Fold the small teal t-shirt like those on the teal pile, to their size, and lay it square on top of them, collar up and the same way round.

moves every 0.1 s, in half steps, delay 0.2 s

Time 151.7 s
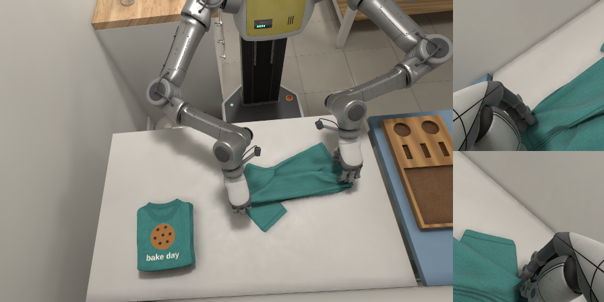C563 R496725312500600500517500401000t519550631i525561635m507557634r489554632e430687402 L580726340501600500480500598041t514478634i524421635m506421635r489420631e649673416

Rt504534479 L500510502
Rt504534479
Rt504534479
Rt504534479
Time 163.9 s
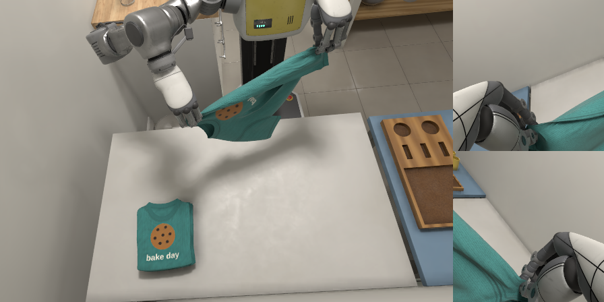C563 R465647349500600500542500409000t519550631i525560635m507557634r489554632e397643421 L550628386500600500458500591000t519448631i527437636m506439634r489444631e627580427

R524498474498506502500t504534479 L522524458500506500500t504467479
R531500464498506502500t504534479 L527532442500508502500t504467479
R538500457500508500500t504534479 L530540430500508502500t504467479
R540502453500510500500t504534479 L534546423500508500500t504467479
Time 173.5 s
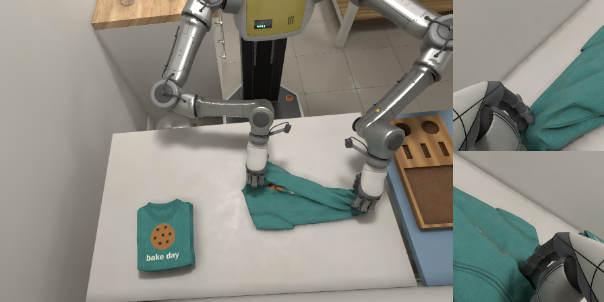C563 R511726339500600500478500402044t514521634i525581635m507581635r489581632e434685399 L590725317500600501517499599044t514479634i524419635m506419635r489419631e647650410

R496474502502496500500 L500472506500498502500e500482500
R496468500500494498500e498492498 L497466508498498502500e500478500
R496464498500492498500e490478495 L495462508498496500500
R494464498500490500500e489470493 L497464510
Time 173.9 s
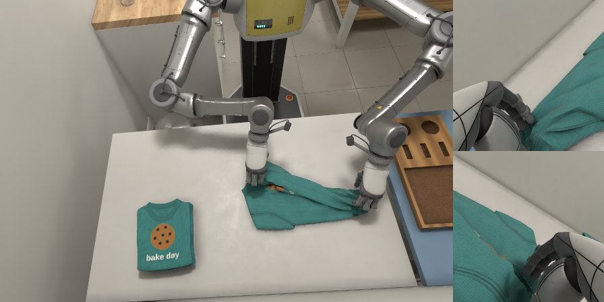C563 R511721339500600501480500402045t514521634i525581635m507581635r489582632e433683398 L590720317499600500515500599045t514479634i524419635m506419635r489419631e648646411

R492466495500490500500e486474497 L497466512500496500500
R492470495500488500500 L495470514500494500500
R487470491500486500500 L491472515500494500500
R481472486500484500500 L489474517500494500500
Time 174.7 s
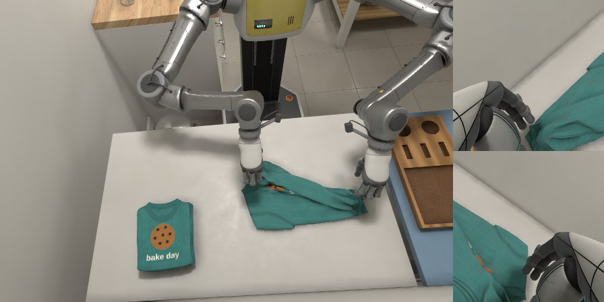C563 R505708334500600501502501400045t514521634i525581635m507581635r489582632e424672399 L586707323499600499507501600045t514479634i524419635m506419635r489418631e650639413

R451478460500470500500 L467480531500492500500
R447478456500466500500 L465480535500492500500
R444480453498466500500 L465482537500492498500
R444480453498466498500 L463486537502490498500
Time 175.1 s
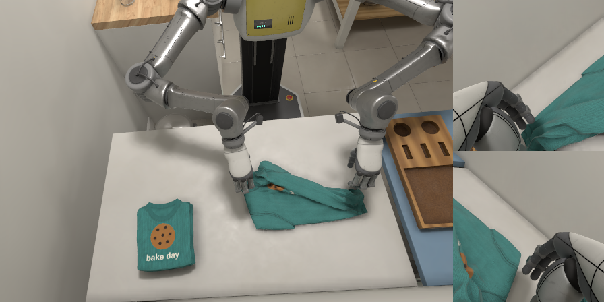C563 R495704325500600501524501403045t514521634i525581635m507581635r489582632e417666403 L580703329499600499501501600045t514479634i524419635m506419635r489418631e649638412

R449484458498468498500 L467490533502492500500e479488486
R457488464498474500500 L474492528500494500500e487492491
R468492475500480502500 L480494522500494500500
R479494484500486500500 L485496517
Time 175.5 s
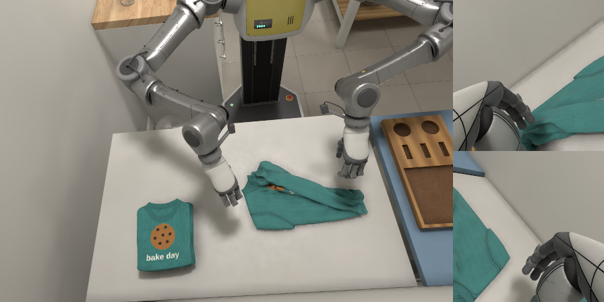C563 R483701315500600501547500412045t514521634i525581635m507581635r489582632e414661404 L573700336500600500494500600045t514479634i524419635m506419635r489418631e646635410

R489496491
R496496498498498500500 L500498504
hold
hold
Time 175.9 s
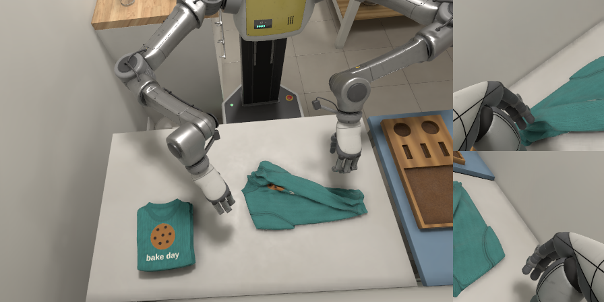C563 R479700311501600501555500416045t514521634i525581635m507581635r489582632e414660404 L570700339500600500492500600045t514479634i524419635m506419635r489418631e645635410

hold
L500498502
hold
R502500504
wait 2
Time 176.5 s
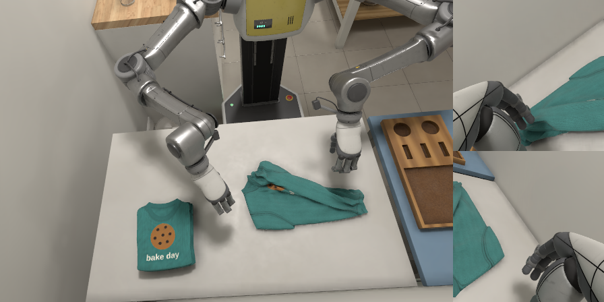C563 R479700311500600500555500417045t514521634i525581635m507581635r489582632e414660404 L570700339500600500492500600045t514479634i524419635m506419635r489418631e645635410

R504498502500496502500 L500500504500498500500
R506500502500490502500 L498500506
R510502503500484500500 L493500509500498500500
R514504501500478500500 L489500511500498500500
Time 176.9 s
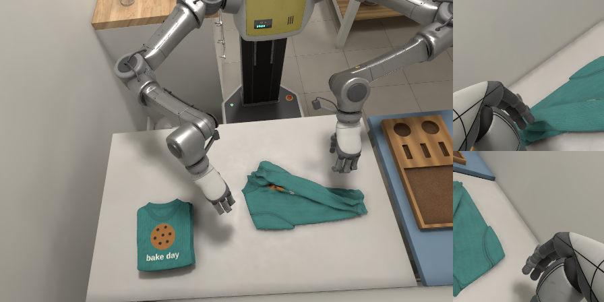C563 R480700312500600500557500418045t514521634i525581635m507581635r489582632e414660404 L569700339500600500491500600045t514479634i524419635m506419635r489418631e645635409

R520508502500470500500 L487502515500496500500
R524510504500466500500 L485502517500494500500
R524510504500464500500 L483502517500494500500
R524510502500462500500e534500477 L481502516500494500500
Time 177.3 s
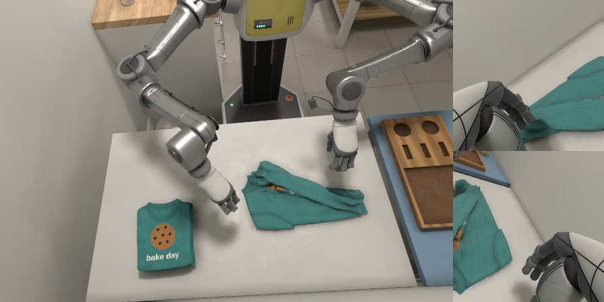C563 R483702312500600500572501430045t514521634i525581635m507581635r489582632e417660401 L567701341500600500489500599045t514479634i524419635m506419635r489418631e643636408

R524512502500462500500 L480504518500494500500
R524512504500464500500 L480504518500494500500
R524514504498468500500 L483502517500494500500
R522514502498468500500 L483502515500494500500
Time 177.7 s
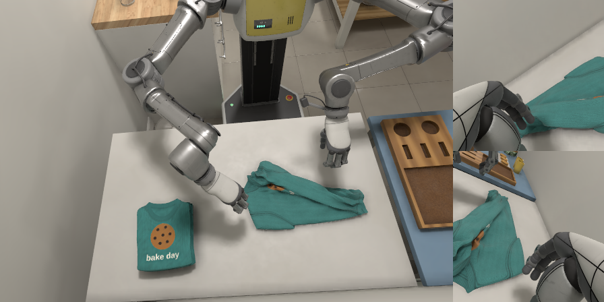C563 R487705312499600500587501450045t514521634i525581635m507581635r489582632e422660398 L563701344500600500485500599045t514479634i524419635m506419635r489418631e641637406

R520514502500470500500 L481502514500494500500
R520516502500472500500 L483502515500492500500
R520518504500474500500 L483502515500492500500
R520516504500474500500 L481502514500494500500e477496488
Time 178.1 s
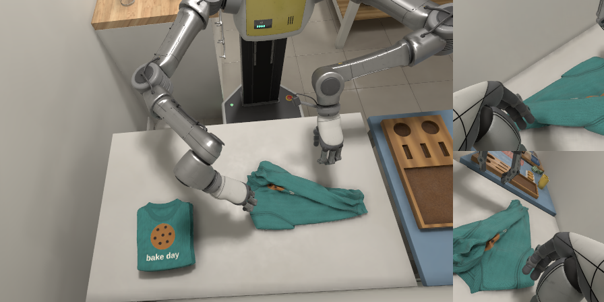C563 R492708312500600500596500473045t514521634i525581635m507581635r489582632e429662394 L559702347500600500480500598045t514479634i524419635m506419635r489418631e637638404

R518516501500476502500 L481502514500494500500e477500488
R520516502500478502500 L483502515500492500500e477508488
R520516504500480500500 L483502513500492500500e477508488
R518518503500480500500 L483502513500492500500e475504488
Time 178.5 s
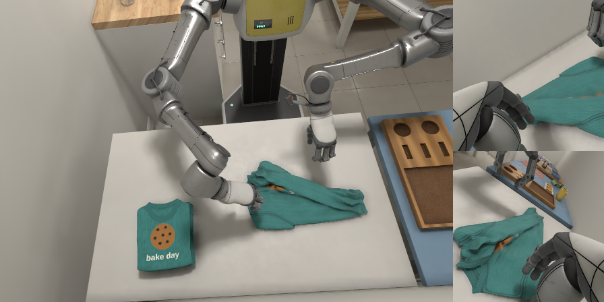C563 R497713311500600500600500495045t514521634i525581635m507581635r489582632e440664390 L554703350500600500474500596045t514479634i524419635m506419635r489418631e632638401

R516518501500480500500 L481502512500492500500
R518520501500480500500 L481502512500492500500
R518522501500484502500 L481502510500492500500
R514522503498486502500 L483502511500492500500
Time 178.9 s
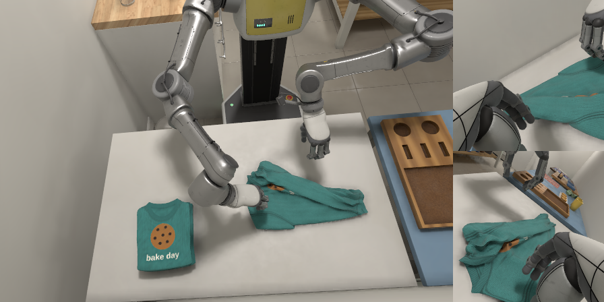C563 R501718311500600500599500511045t514521634i525581635m507581635r489582632e449664387 L550704353500600500468500595045t514479634i524419635m506419635r489418631e627639399

R510522505498490500500 L485502509500494500500
R506522504500496500500 L487500507500496500500
R502522504 L491498507500496500500
R500522504 L494498505
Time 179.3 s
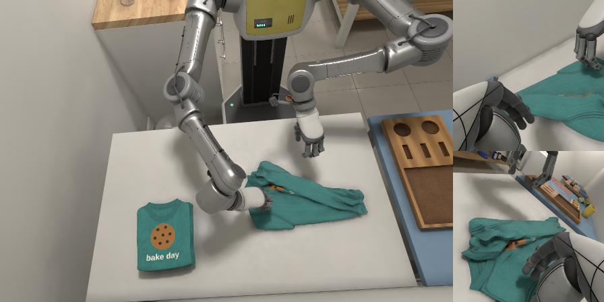C563 R503723311500600500598500520045t514521634i525581635m507581635r489582632e455666386 L547705354500600500463500593045t514479634i524419635m506419635r489418631e623640397

R500518504 L496498506500498500500
R502514504
R502510506
R502506506 L500498502
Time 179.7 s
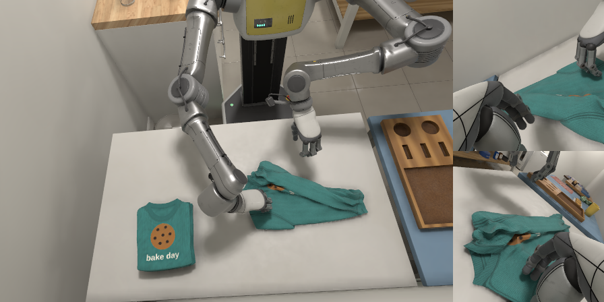C563 R503728311500600500598500520045t514521634i525581635m507581635r489582632e457667386 L545705355500600500461500592045t514479634i524419635m506419635r489418631e622640397

hold
hold
hold
hold
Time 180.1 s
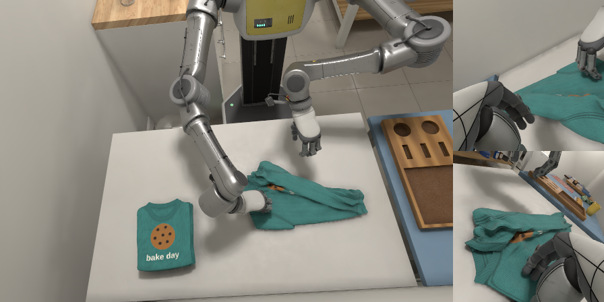C563 R503730311500600500598500520045t514521634i525581635m507581635r489582632e458668386 L545705355500600500461500592045t514479634i524419635m506419635r489418631e622640397

hold
R500496506
R500494506
hold
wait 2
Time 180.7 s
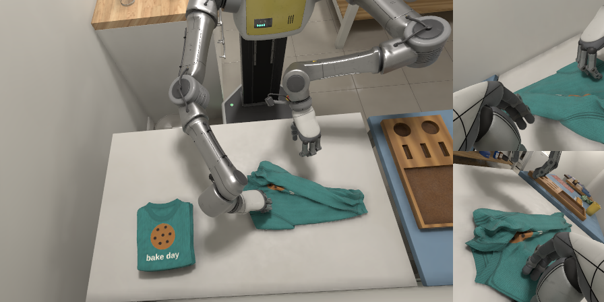C563 R503729311500600500598500520045t514521634i525581635m507581635r489582632e457668386 L545705355500600500461500592045t514479634i524419635m506419635r489418631e622640397

R502500506
R502502506
R500504504
R500504504
R502502504
